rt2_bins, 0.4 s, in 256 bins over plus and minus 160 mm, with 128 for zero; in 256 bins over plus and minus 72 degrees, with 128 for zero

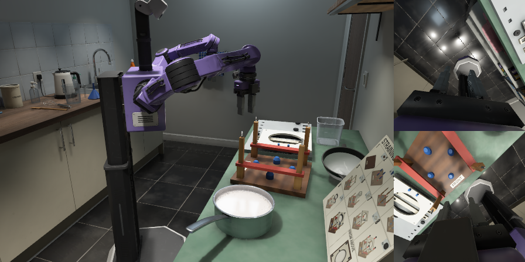R 453 -270 269, 0 0 -100, -89 -46 0, 44. L 411 347 302, 0 0 -100, 24 -97 0, 42. Base. Camera 145 -1383 578, 9 94 -32, 99 -10 -2

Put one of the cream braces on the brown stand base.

0 128 128 128 128 128 128 137 129 127 128 128 128 128 141 128 128 136
